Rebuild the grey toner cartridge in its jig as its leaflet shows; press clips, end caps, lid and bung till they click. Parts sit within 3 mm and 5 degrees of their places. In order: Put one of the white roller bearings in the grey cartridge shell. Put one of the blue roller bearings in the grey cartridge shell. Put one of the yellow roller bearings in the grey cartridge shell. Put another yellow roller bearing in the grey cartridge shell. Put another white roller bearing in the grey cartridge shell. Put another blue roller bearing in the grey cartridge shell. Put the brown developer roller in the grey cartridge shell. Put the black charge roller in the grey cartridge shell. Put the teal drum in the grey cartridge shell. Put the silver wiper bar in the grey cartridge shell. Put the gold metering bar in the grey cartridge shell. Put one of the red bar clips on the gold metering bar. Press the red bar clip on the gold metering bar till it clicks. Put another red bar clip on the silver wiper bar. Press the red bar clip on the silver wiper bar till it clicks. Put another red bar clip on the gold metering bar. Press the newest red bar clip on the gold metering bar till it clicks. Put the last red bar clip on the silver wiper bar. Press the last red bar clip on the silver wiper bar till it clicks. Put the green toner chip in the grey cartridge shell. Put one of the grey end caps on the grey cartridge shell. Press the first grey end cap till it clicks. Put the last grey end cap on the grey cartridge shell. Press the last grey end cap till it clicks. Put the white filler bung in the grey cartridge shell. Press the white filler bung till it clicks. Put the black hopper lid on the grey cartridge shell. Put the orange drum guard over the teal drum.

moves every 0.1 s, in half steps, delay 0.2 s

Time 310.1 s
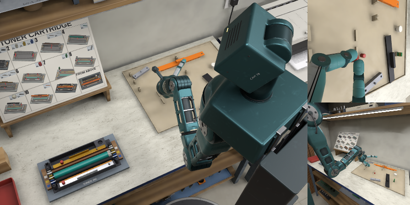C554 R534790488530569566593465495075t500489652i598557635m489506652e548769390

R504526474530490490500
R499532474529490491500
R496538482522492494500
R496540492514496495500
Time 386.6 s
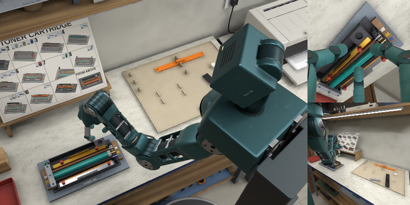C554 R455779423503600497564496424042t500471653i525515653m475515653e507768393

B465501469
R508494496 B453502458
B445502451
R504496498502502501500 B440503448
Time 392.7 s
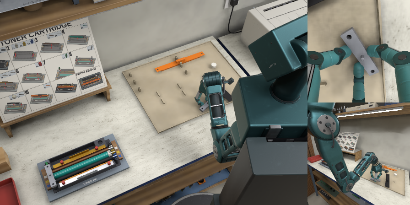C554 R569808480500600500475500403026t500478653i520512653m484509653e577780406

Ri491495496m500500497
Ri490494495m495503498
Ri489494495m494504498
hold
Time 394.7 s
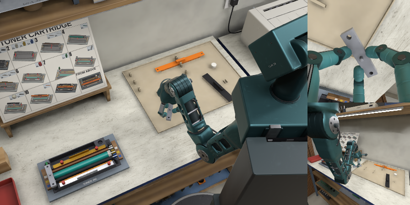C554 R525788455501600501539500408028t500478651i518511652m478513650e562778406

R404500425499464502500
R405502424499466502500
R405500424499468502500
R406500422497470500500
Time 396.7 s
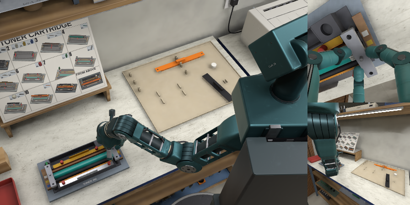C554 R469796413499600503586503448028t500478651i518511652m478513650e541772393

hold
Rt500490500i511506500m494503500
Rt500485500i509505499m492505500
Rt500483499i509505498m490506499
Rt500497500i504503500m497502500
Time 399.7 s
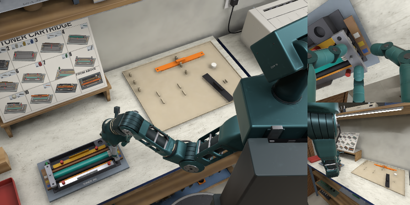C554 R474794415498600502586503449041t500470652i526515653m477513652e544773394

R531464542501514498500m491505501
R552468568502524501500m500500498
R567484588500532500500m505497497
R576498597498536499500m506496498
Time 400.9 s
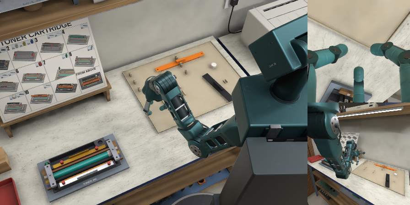C554 R512788461499600501540501408042t500471652i526515653m475515653e555775409

R582502591500532500500
R580502590500532500500
R580500590501530498500
R582500591501528498500
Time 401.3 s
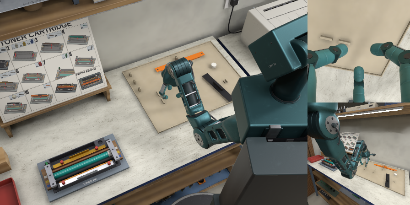C554 R531789480499600500516500401042t500471652i526515653m475515653e560773418

R582500591500526500500
R580500590500526500500
R582500591501524498500
R579502592503520500500
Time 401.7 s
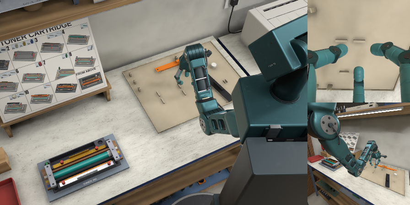C554 R549789499499600499495499400042t500471652i526515653m475515653e565769429

R578502594503518500500
R578506594503518500500
R576512592501516498500
R570526588502514501500
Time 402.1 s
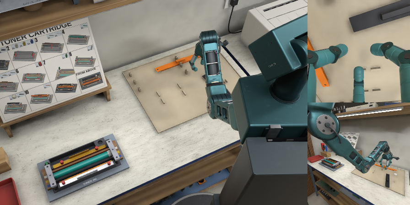C554 R566789519499600499480499402042t500471652i526515653m475515653e571761441

R559538575502512501500
R538544550503508500500
R517540525
R503526507
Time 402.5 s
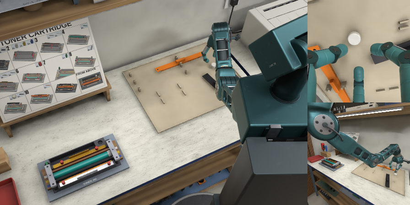C554 R581795535498600498470498405042t500471652i526515653m475515653e578750453

hold
R497502500
hold
hold
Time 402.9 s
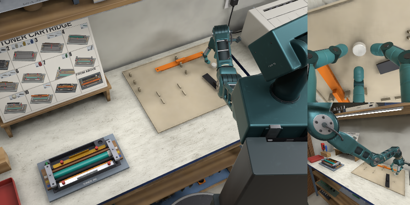C554 R582800537499600500469499405042t500471652i526515653m475515653e579748455

R498508499501502498500t500501500i498499500m502499500
R500518497t500504499i494497498m507496498
R500524497500500497500t500501500i498499500m501499500
R501524498
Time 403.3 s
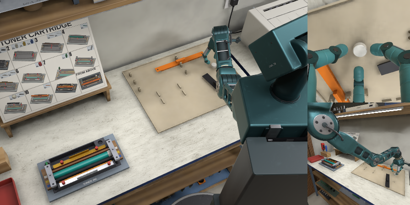C554 R582801537500600500469500405040t500472652i525514652m476514653e579748454

R500518500
R500514500
hold
hold
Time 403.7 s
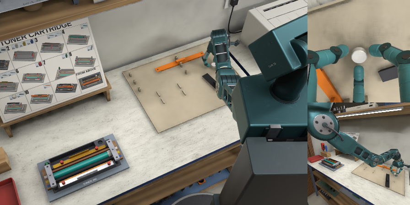C554 R582806537500600500469500405037t500473652i523514652m477513653e579749454

hold
Rt500505500i496498500m505497500
hold
Rt500505500i496498500m505497500
Rt500505500i496497500m504498500
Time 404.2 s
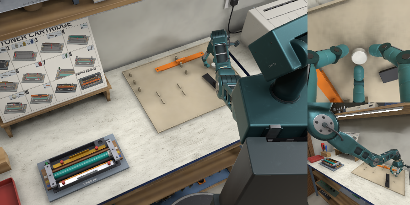C554 R582806537500600500469500405036t500474652i523513652m477513653e579749454

Rt500503499i496498498m505497498
Rt500513495i483490492m517490491
Rt500503499i496498498m505497498
Rt500510496i487492494m513492493
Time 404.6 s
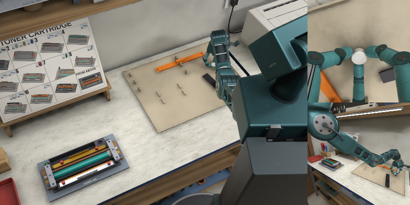C554 R582806537500600500469500405025t500480652i519511652m482510653e579749454

Rt500518491i478487487m523487486
Rt500519490i476486485m524486484
Rt500517491i478487487m522487486
Rt500515492i480488488m520488487
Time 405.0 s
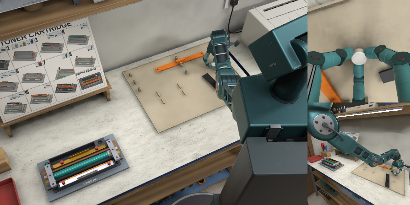C554 R582806537500600500469500405020t500482652i517510651m485509652e579749454

Rt500514493i481489489m519489488
Ri482489490m519489489
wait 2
R500496500
R500482500t500513494i482490490m518490490e500482500
R500464500e500464500
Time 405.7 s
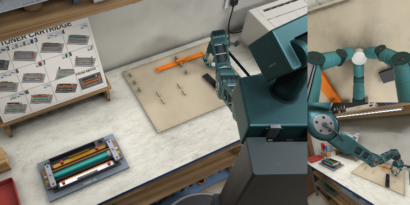C554 R582806537500600500469500405020t500482651i517510652m485509652e579749454

R500454500e500456500
R501454498i483490491e501460498
R501460498m517490490e501460498
R500474500e500466500
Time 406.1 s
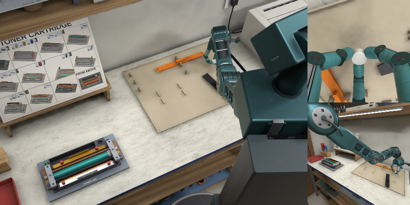C554 R582799537500600500469500405020t500482651i517510652m485509652e579743454

hold
hold
hold
hold
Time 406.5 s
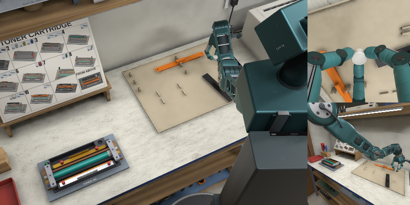C554 R582794537500600500469500405020t500482651i517510652m485509652e579736454

hold
R491480491
R479462478
R451462452
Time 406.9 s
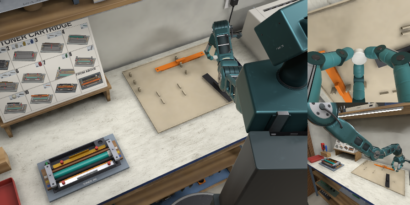C554 R582793537501600500469500405020t500482651i517510652m485509652e579736454

R426472429499500502500
R409484414
R405494409t500512494i484490491m516491491
R405500409
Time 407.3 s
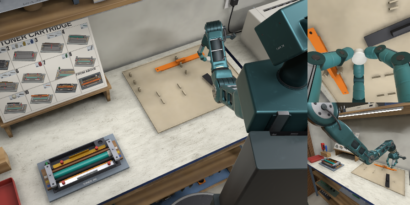C554 R570786526500600501469501405020t500482651i517510652m485509652e574744447

R404500411
R404500411
R404500408
R403502410
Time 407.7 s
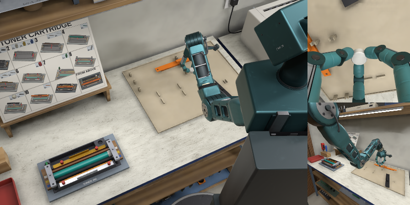C554 R552786509500600501469501405020t500482651i517510652m485509652e565754434

R404502411
R406500412
R407500410
R405500409
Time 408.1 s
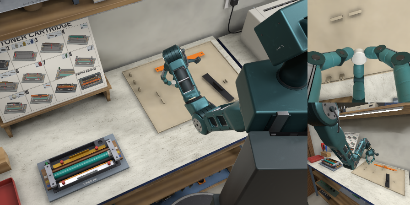C554 R529786488500600501469500405020t500482651i517510652m485509652e557758423

R404500411
R406500412
R406500412
R406500412500500500500
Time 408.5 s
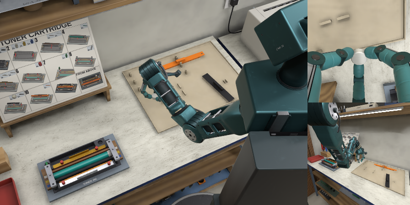C554 R508786469500600500469500405020t500482651i517510652m485509652e548758415

R405498409
R405498409
R406498412
R406500412
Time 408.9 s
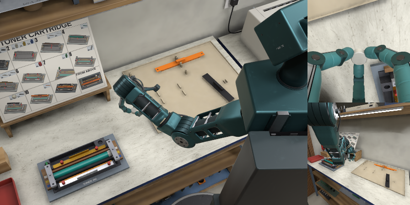C554 R487786451500600501469501405020t500482651i517510652m485509652e538755408

R407502413
R411510415
R420520422
R449534451
